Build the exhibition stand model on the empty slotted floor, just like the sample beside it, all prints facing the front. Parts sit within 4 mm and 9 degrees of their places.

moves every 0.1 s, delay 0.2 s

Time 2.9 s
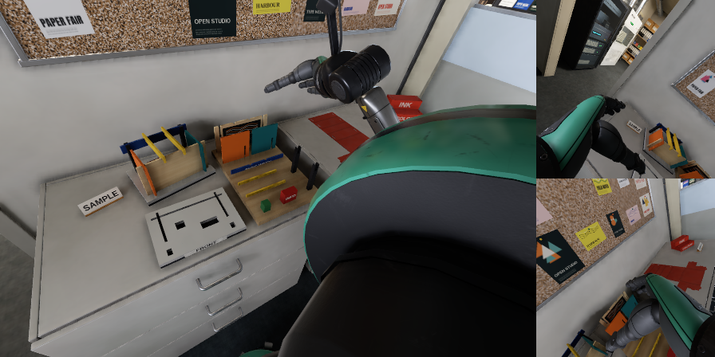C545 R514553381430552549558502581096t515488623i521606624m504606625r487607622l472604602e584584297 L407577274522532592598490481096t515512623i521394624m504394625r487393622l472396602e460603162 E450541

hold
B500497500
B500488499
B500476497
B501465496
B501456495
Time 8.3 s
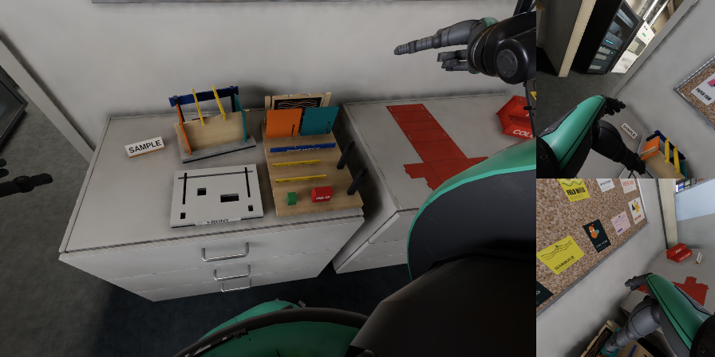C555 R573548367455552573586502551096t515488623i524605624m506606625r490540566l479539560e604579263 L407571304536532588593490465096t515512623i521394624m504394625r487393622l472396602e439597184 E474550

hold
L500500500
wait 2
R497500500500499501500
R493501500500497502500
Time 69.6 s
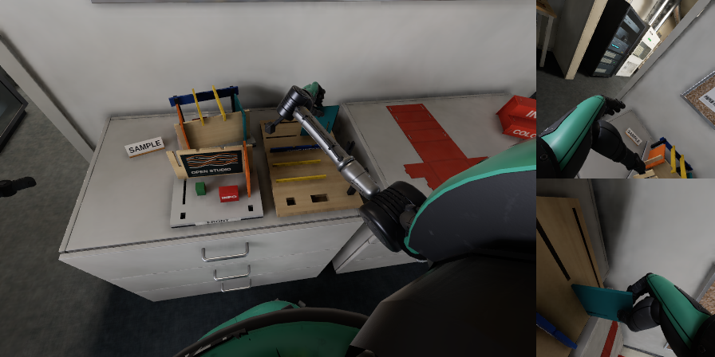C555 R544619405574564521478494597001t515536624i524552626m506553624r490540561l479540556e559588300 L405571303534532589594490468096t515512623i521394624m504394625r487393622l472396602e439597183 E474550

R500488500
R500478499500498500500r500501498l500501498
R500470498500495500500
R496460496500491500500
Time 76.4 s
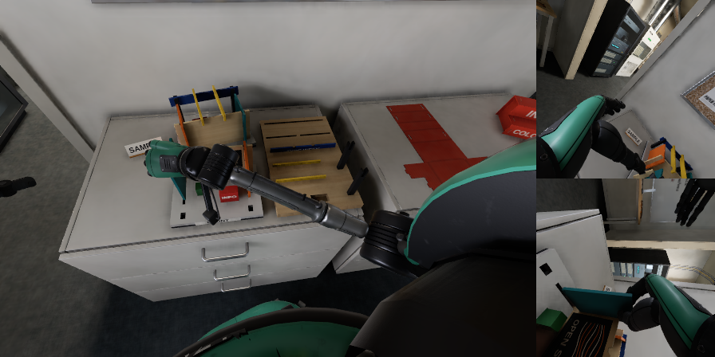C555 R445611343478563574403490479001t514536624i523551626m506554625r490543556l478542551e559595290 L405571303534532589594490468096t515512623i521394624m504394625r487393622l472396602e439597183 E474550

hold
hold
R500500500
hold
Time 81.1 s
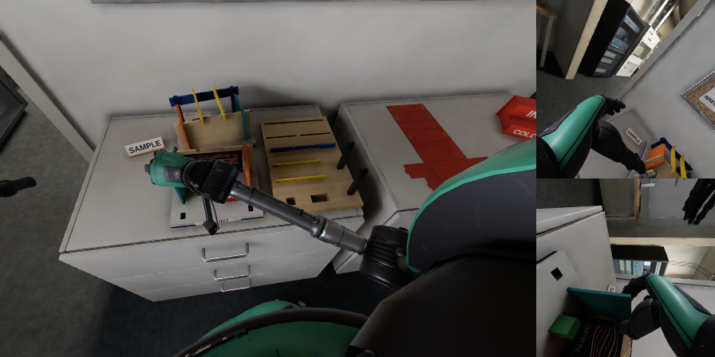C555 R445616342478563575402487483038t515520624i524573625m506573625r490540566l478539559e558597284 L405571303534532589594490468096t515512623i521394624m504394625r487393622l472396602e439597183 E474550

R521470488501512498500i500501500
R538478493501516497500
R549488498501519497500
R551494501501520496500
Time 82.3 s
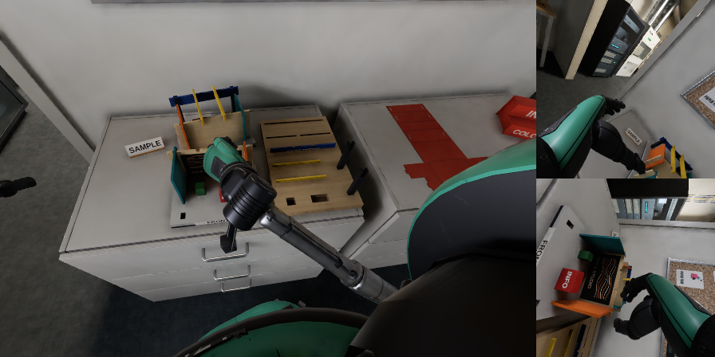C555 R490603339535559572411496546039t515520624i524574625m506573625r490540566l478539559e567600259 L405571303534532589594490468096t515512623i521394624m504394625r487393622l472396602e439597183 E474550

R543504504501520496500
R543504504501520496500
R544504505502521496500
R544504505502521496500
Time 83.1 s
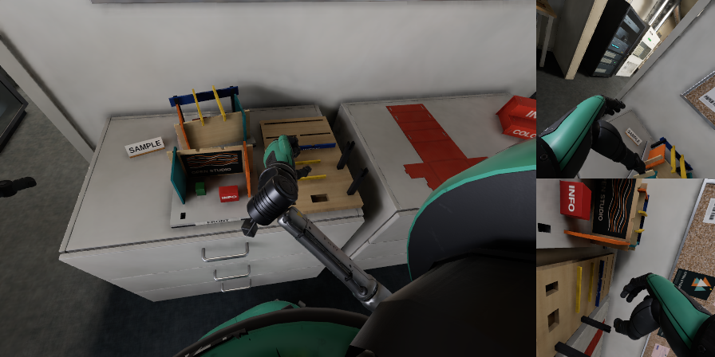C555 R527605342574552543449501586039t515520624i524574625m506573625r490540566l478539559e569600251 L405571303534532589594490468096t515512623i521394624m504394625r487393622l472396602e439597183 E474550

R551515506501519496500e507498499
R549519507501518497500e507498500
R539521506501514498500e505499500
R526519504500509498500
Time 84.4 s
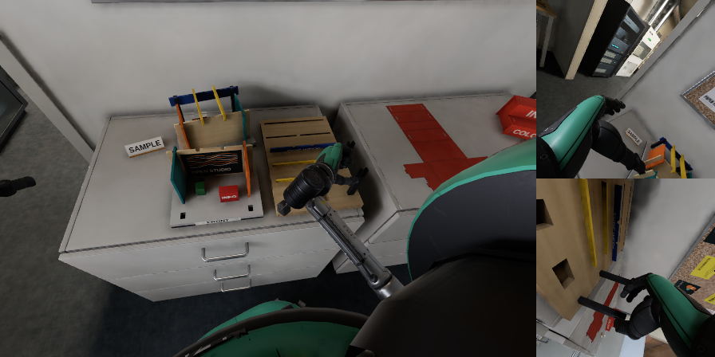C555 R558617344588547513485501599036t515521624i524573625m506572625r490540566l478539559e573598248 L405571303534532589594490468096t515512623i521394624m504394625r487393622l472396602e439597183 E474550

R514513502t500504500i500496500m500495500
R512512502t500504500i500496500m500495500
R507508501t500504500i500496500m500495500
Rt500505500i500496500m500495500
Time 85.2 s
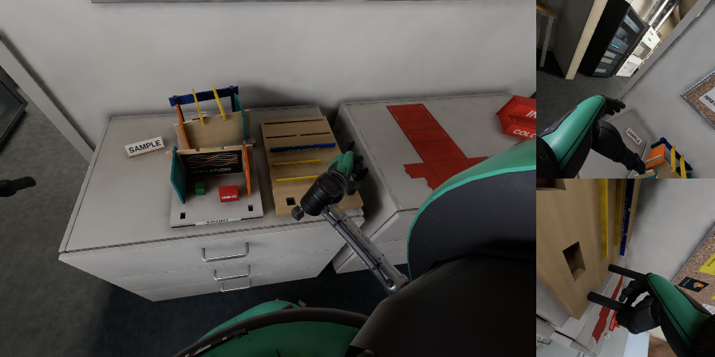C555 R566624345587547513485500599014t515532625i524563625m506559625r490540566l478539559e577596247 L405571303534532589594490468096t515512623i521394624m504394625r487393622l472396602e439597183 E474550

Rt500500499i500496500m500500499
Rt500499499i500496500m500500499
Ri500496500
Rt500504499i499500500m500498499
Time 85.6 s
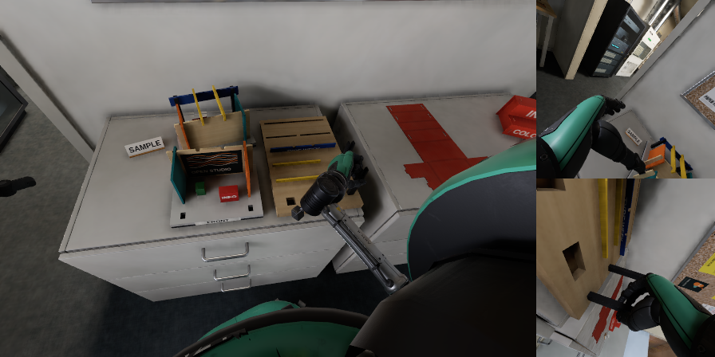C555 R565624345587547513485500599010t515533625i524558625m506558626r490540566l478539559e577596247 L405571303534532589594490468096t515512623i521394624m504394625r487393622l472396602e439597183 E474550

Rt501511497i499498499m500495498r500500498l501500499
Rt501517495i498496498m500493497r500500497l501500497
Rt501517495i499493497m499492497
Rt501515495r500500497
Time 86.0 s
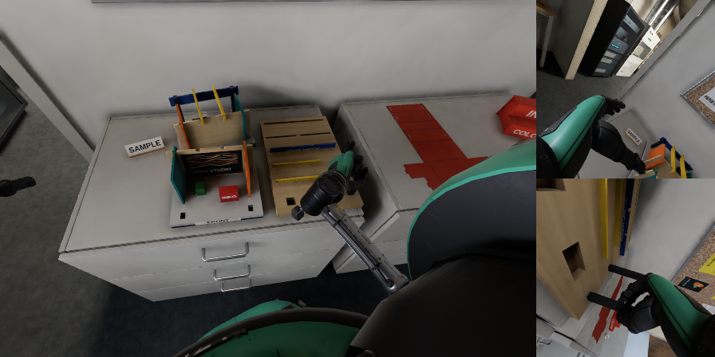C555 R565624345587547513485500599008t515534624i524558625m507557625r490540565l479539559e577596247 L405571303534532589594490468096t515512623i521394624m504394625r487393622l472396602e439597183 E474550

Rm499492496r500500497l500500498
Rl500500498
Rm500492496r500500497l500501498
hold
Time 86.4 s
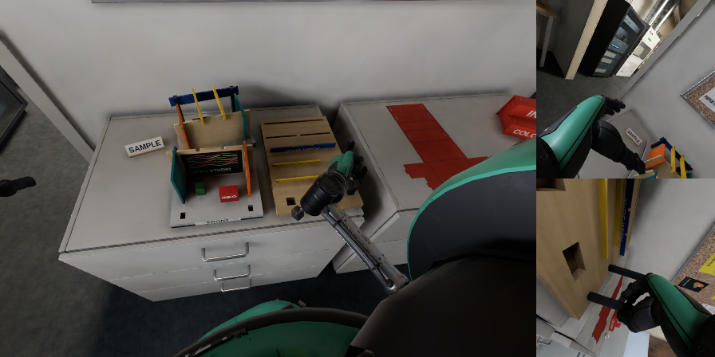C555 R565624345587547513485500599006t515535624i524557625m506557625r490540561l479540555e577596247 L405571303534532589594490468096t515512623i521394624m504394625r487393622l472396602e439597183 E474550

Rr500501497l500501498
hold
R500498500
R500492500r499501498l500501498
R499485499
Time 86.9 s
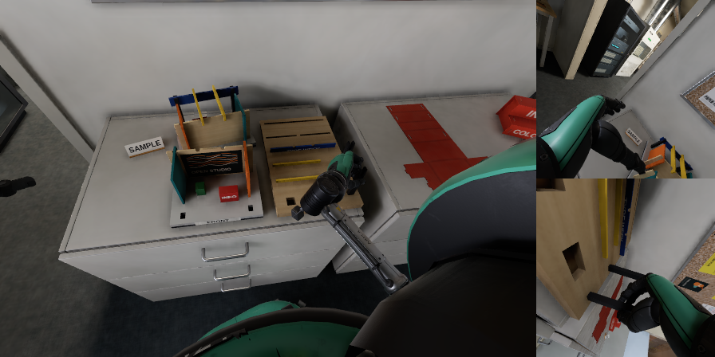C555 R565624345587547513485500599006t515535624i524557625m506557625r490541558l478541553e577596247 L405571303534532589594490468096t515512623i521394624m504394625r487393622l472396602e439597183 E474550

R492479497500497499500
R482477495500493498500r500502499
R465481491500488496500t501511496i498494498m499494497
R451487487500485496500t501509498i499495499m500496498e499500501
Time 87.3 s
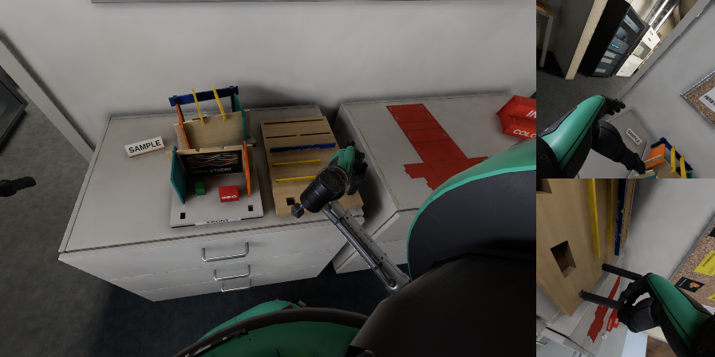C555 R562616344587546517481500598006t515536624i524557625m506556625r490542556l478542551e577596246 L405571303534532589594490468096t515512623i521394624m504394625r487393622l472396602e439597183 E474550

R444492485500482495500t502509497i499494498
R444494485500481495500t503509498i498492497
R445496486500480495500t503510497i498490497
R447496486500480495500i498490496m500498499
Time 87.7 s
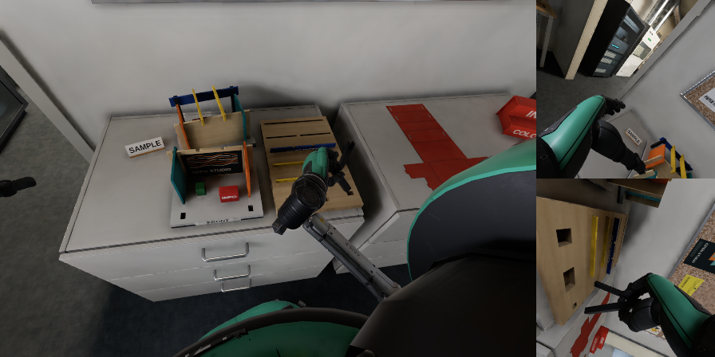C555 R542612340584541537459502591002t514538623i524558625m506552623r490543556l478542551e576597246 L405571303534532589594490468096t515512623i521394624m504394625r487393622l472396602e439597183 E474550

R449496487499480495500t504512496i498489496m499497499
R450497487499480495500i497489496
R451497487500480495500
R453497487500479495500e497503510
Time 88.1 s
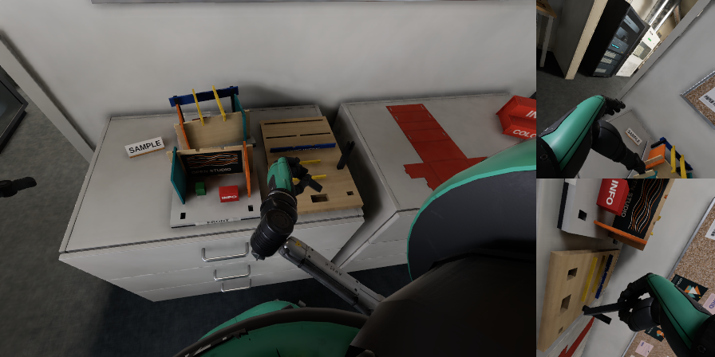C555 R520610335573536558436507577001t513538623i524558625m506551623r490543556l478542551e574598248 L405571303534532589594490468096t515512623i521394624m504394625r487393622l472396602e439597183 E474550

R454497488500479495500e497503511
R454497488499480495500t505512496i498488495m501499500e494503511
R453497488499480496500
R453498488500480496500
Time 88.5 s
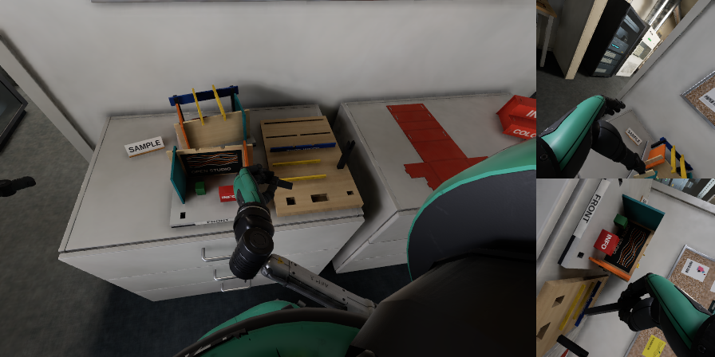C555 R501608330556531577418512556001t514539623i524558626m506551623r490543556l478542551e572599251 L405571303534532589594490468096t515512623i521394624m504394625r487393622l472396602e439597183 E474550

R453498489500479495500
R452498489500480495500
R451498489499480495500
R449499488499480495500
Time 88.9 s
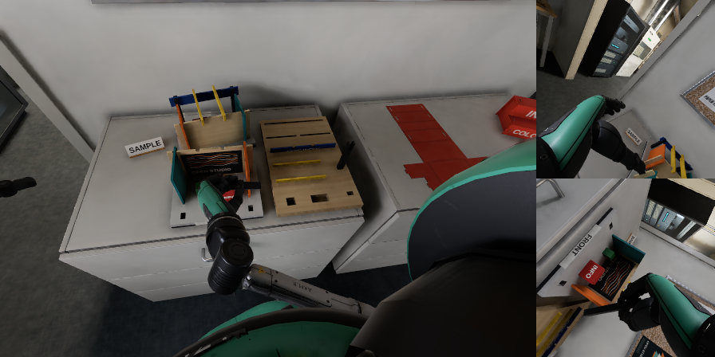C555 R481608326535528589407518531001t514538623i525557625m506551624r490543556l478542551e567600256 L405571303534532589594490468096t515512623i521394624m504394625r487393622l472396602e439597183 E474550

R448499488499479496500e480503520
R447502488500480496500e480501532
R448508489500481496500t506512496i496488495e479500532
R452516491499482496500
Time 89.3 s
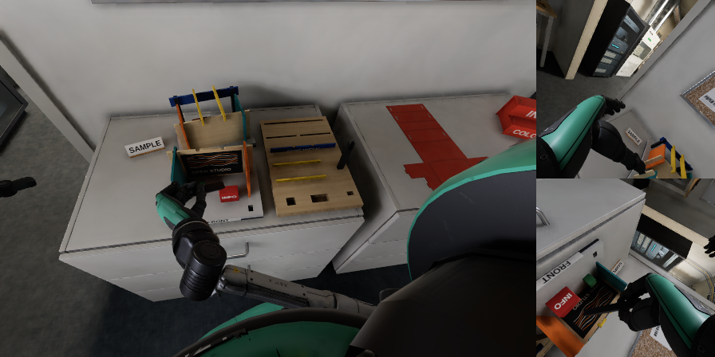C555 R462607321515527595403524508001t514538623i525557625m506551624r490543556l478542551e561601260 L405571303534532589594490468096t515512623i521394624m504394625r487393622l472396602e439597183 E474550

R468523494499486497500
R486525497499491498500
R498518499499495499500t506512496m499500500
hold
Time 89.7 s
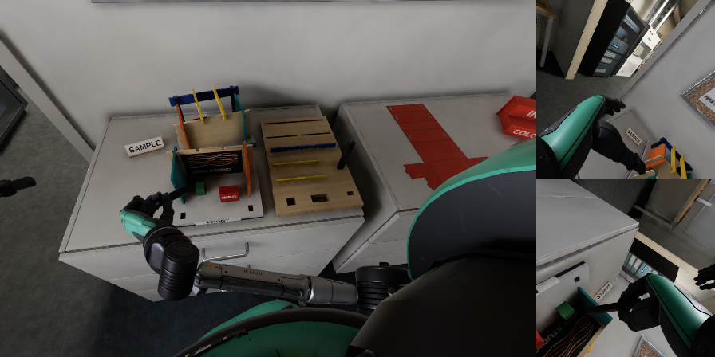C555 R445615318495526596405529487001t514538623i523558625m506551623r490543556l478542551e553601270 L405571303534532589594490468096t515512623i521394624m504394625r487393622l472396602e439597183 E474550

hold
hold
R499494501499502499500
R498489501498503497500
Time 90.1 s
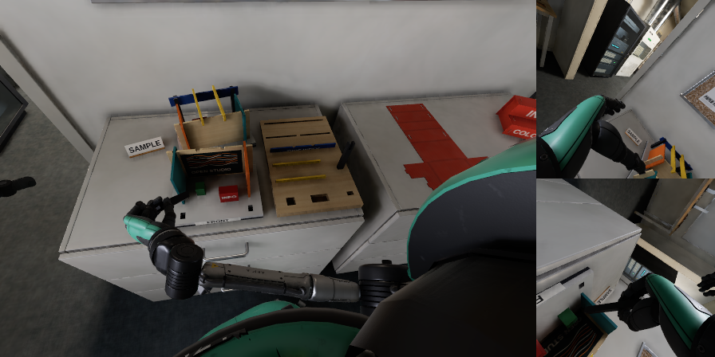C555 R445617318493527596406529485001t515538623i523558625m505551623r490543556l478542551e554601270 L405571303534532589594490468096t515512623i521394624m504394625r487393622l472396602e439597183 E474550

R493488501497505495500m501501501
R490493501496506494500
R491502501496506495500
R495509500497504496500
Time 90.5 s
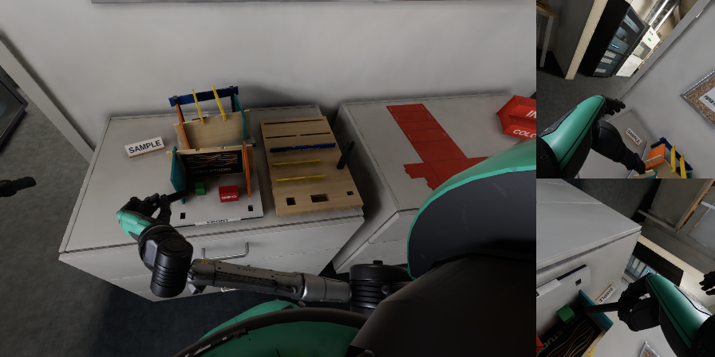C555 R443614318500531595407534489002t515538623i523558625m506552624r490543556l478542551e547601270 L405571303534532589594490468096t515512623i521394624m504394625r487393622l472396602e439597183 E474550

R499509500
hold
hold
hold
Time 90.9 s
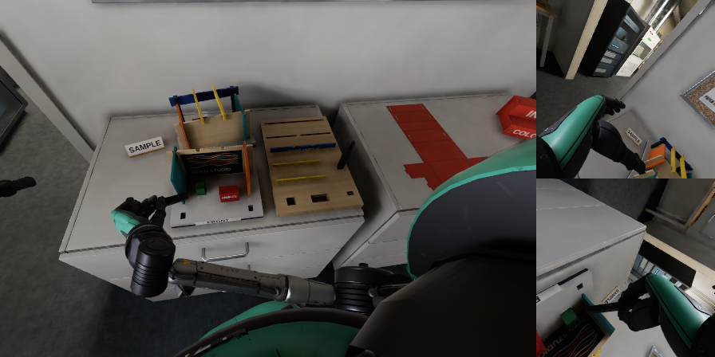C555 R442616318505533594408537492002t515538623i523558625m506552624r490543556l478542551e544601269 L405571303534532589594490468096t515512623i521394624m504394625r487393622l472396602e439597183 E474550

R499501500498503499500
R499503500497506497500
R498504501496507496500
R499504500497506496500
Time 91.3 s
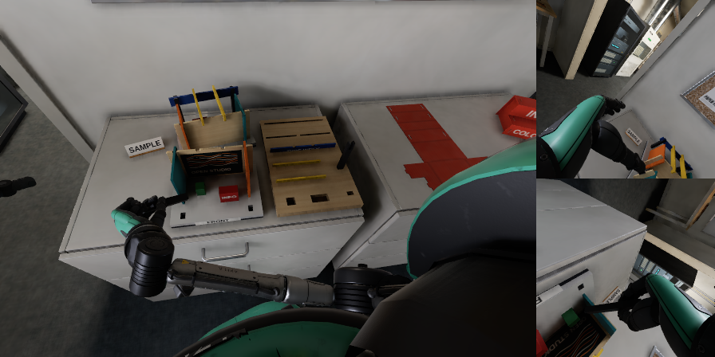C555 R442617318509535593408539494002t515538623i523558625m506552624r490543556l478542551e541601268 L405571303534532589594490468096t515512623i521394624m504394625r487393622l472396602e439597183 E474550

R499502500
R500501499499501499500
hold
R500500500
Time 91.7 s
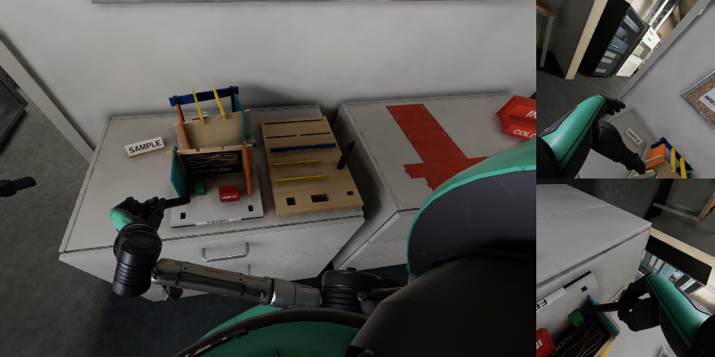C555 R442618318515537592409542498002t515538623i523558625m506552624r490543556l478542551e538601267 L405571303534532589594490468096t515512623i521394624m504394625r487393622l472396602e439597183 E474550

hold
R499499500500501500500
R499499500500503499500e494498505
R499500501501504499500e494498509
R499501501
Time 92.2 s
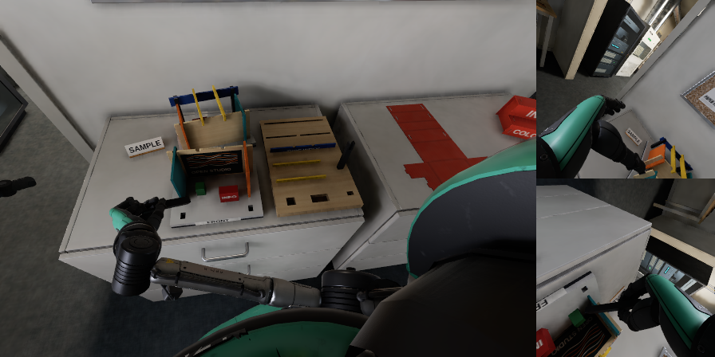C555 R442618318516537591409542499002t515538623i523558625m506552624r490543556l478542551e537600267 L405571303534532589594490468096t515512623i521394624m504394625r487393622l472396602e439597183 E474550

R499502500e499499507
R499501498
R498501497
R498501496
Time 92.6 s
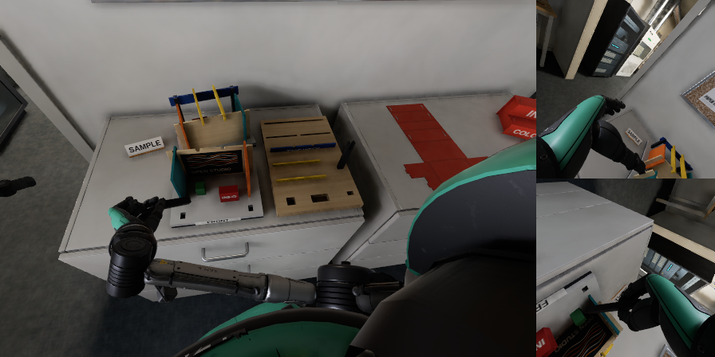C555 R441618318519536591410543502002t515538623i523558625m506552624r490543556l478542551e536600270 L405571303534532589594490468096t515512623i521394624m504394625r487393622l472396602e439597183 E474550

R499500498498500501500
R502499501497500503500
R504499504496501504500
R505499505495501505500
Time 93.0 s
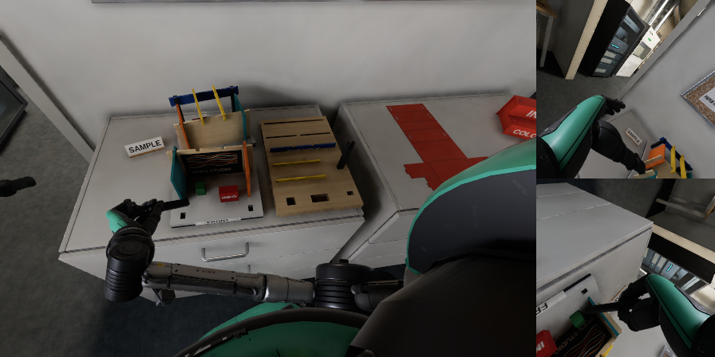C555 R441619317519538591409542501002t515538623i523558625m506552624r490543556l478542551e536600270 L405571303534532589594490468096t515512623i521394624m504394625r487393622l472396602e439597183 E474550

R505499505495501505500
R505499505495501505500
R504500504495501505500
R505499505496501505500t505511497i498487495
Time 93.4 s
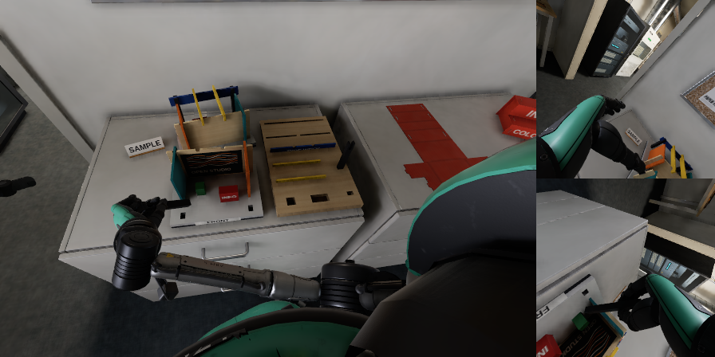C555 R443619319517545588407536500002t515538623i523558625m506552624r490543556l478542551e538600270 L405571303534532589594490468096t515512623i521394624m504394625r487393622l472396602e439597183 E474550

R505500505496500505500
R505499505496500505500e509500506
R505500505496501505500e509499509
R505500505496501504500e509499509
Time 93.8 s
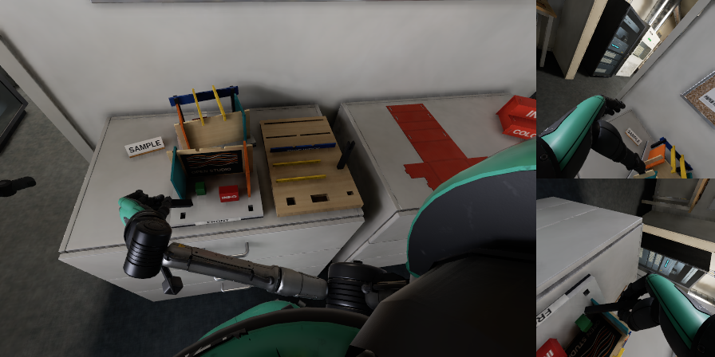C555 R444619321514551585404530498002t515538624i524558625m506552624r490543556l478542551e542601270 L405571303534532589594490468096t515512623i521394624m504394625r487393622l472396602e439597183 E474550

R504501504496500504500e509499508
R505501505496500504500e509499508
R505500505496500505500e510499508
R505501505496500504500e510499509
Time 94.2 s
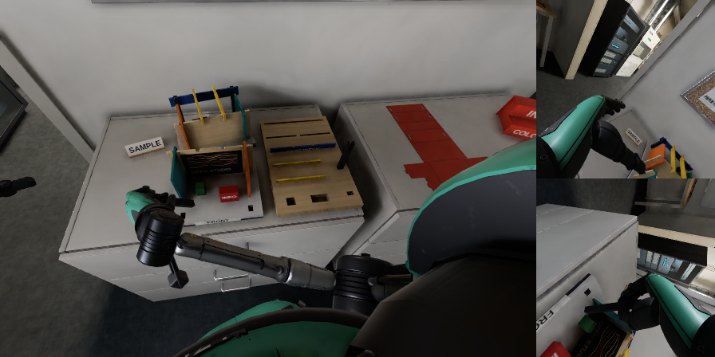C555 R446620322512557581403524497002t515538624i524558625m506552625r490543556l478542551e545600274 L405571303534532589594490468096t515512623i521394624m504394625r487393622l472396602e439597183 E474550

R504501503496500503500e507499507
R502500502e504499504
hold
hold
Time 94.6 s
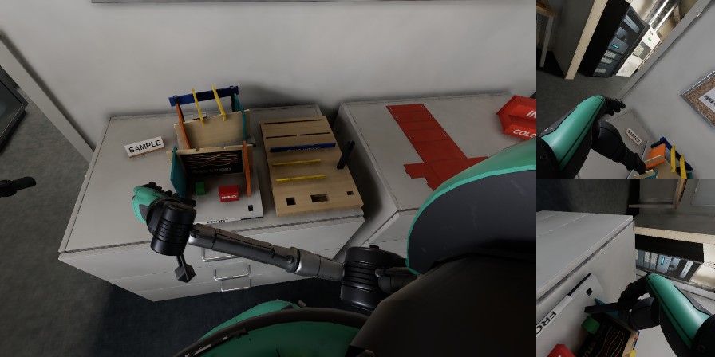C555 R448621324509561578402519496002t515538624i524558625m506552625r490543556l478542551e548600276 L405571303534532588594490468096t515512623i521394624m504394625r487393622l472396602e439597183 E474550

hold
R500500500t503506498i499493498e501499503
R500501500t499500500i500499500e502498506
Rt500499500i500501500m500501500e502499506
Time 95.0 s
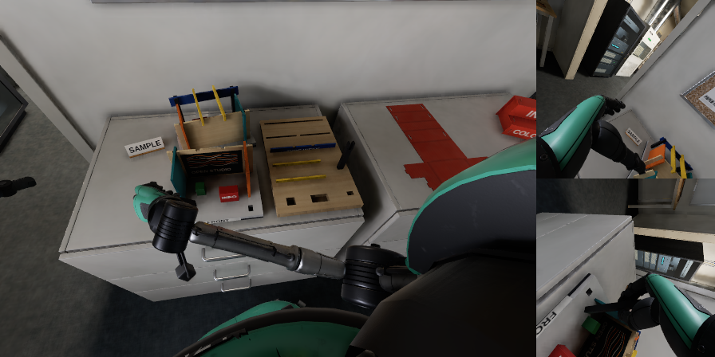C555 R448620324509562578402519496002t515538624i524558625m506552625r490543556l478542551e548600277 L405571303534532589594490468096t515512623i521394624m504394625r487393622l472396602e439597183 E474550

Rt500498500i499501500m500502500
Rt501498500i499502500m500503500
Rt501497500i500503500m500504500
Rt501492500i500508499m500512500r500498504l500499503
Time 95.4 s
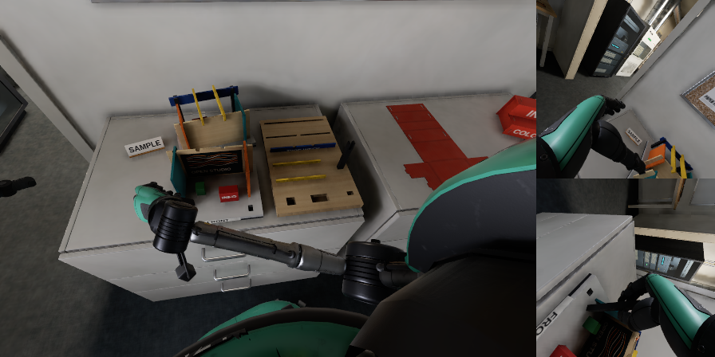C555 R448621324509562578402519496006t514535624i524560626m506554624r490543556l478542551e549599278 L405571303534532589594490468096t515512623i521394624m504394625r487393622l472396602e439597183 E474550

Rt500487500i500513499m500516500r500499503
Rt500485500i500514500m500517501r500498507l501498506
Ri500508500m500511501r500500504
Rr500500504l500500503
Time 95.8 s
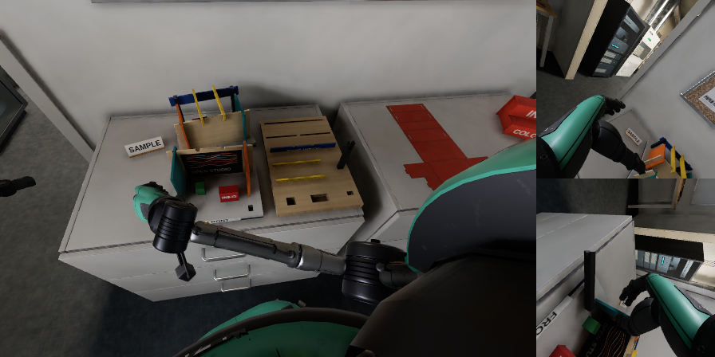C555 R448621324509562578402519496032t515524624i524573625m506570625r490542560l478540554e549599279 L405571303534532589594490468096t515512623i521394624m504394625r487393622l472396602e439597183 E474550

Rm500502500r500500502l500500502
Rr500500502l500500502
hold
Rr500499501
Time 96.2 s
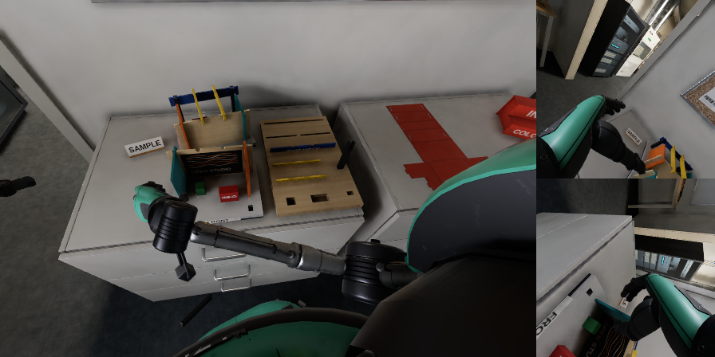C555 R448621324509562578402519496042t515518624i524575625m506575625r490541564l478540558e549599278 L405571303534532589594490468096t515512623i521394624m504394625r487393622l472396602e439597183 E474550

Rt500502500i500499500m500498500r500499502
R500498499t500504500r500499501e501499503
R501496497t500501500e502498507
R502491494t500503500i500499500m500498500e503496511
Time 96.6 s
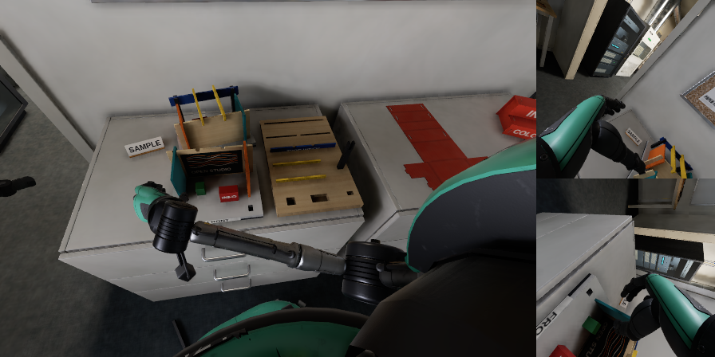C555 R448620324509562578402519496040t515519624i524575625m506574625r490540566l478540559e549599279 L405571303534532589594490468096t515512623i521394624m504394625r487393622l472396602e439597183 E474550

R503486492t500499500m500501500e502497508
R503475489501503500500m500501500e495499502
R503464488502506500500t500499500m500501500
R504452490503509500500
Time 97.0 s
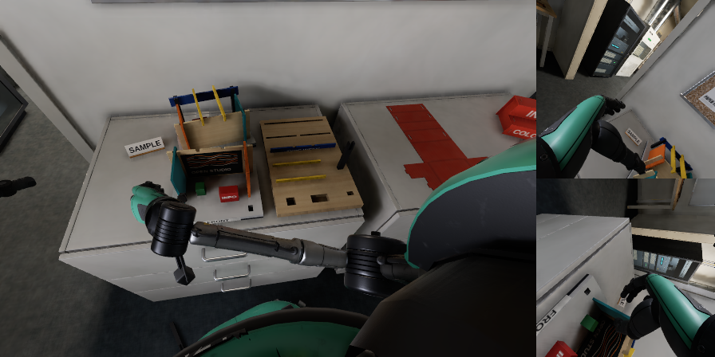C555 R449615321510562578402519497039t515520624i524574625m506574625r490540566l478540559e549598282 L405571303534532589594490468096t515512623i521394624m504394625r487393622l472396602e439597183 E474550

R506447494503512499500
R511445500503514499500
R517447505504515499500
R527453510504516499500
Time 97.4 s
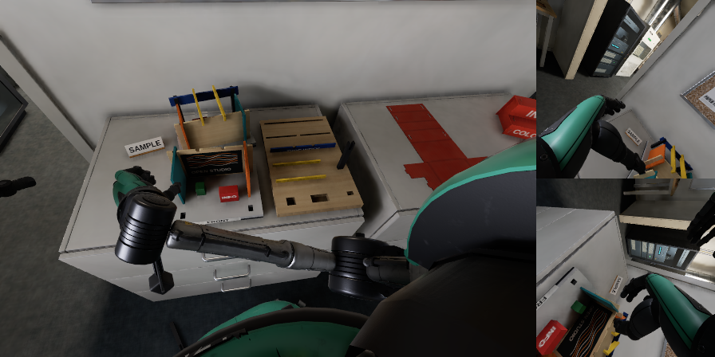C555 R452595318521559578403518513039t515520624i524574625m506574625r490540566l478540559e539598281 L405571303534532589594490468096t515512623i521394624m504394625r487393622l472396602e439597183 E474550

R535461515505517499500
R543473520505517499500
R548485524505517499500
R550497526504518499500
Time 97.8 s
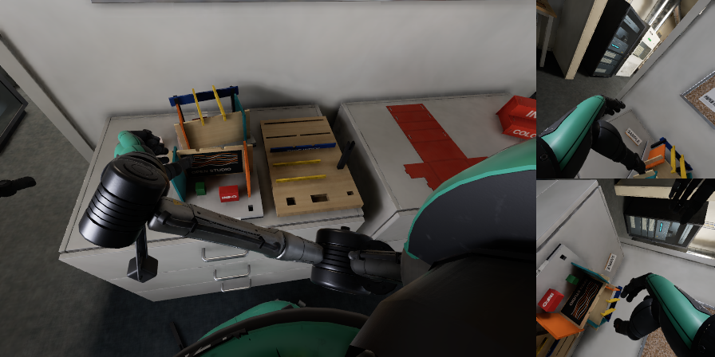C555 R465579324538554575408517535039t515520624i524574625m506574625r490540566l478540559e536596284 L405571303534532589594490468096t515512623i521394624m504394625r487393622l472396602e439597183 E474550

R550505527505518498500e527504498
R549512526505519498500
R548516526505518499500e530505491
R548519526505518499500e527506484
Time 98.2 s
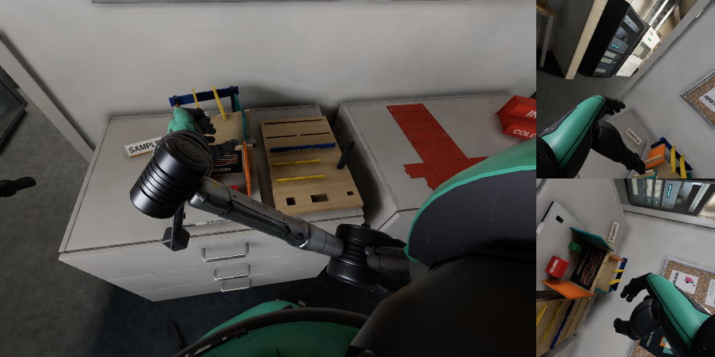C555 R486580334556549566419516557039t515520624i524574625m506574625r490540566l478540559e546597284 L405571303534532589594490468096t515512623i521394624m504394625r487393622l472396602e439597183 E474550

R547521526505518499500e522506478
R546523525505518499500e522503482
R546524525505518499500
R546525525505518499500
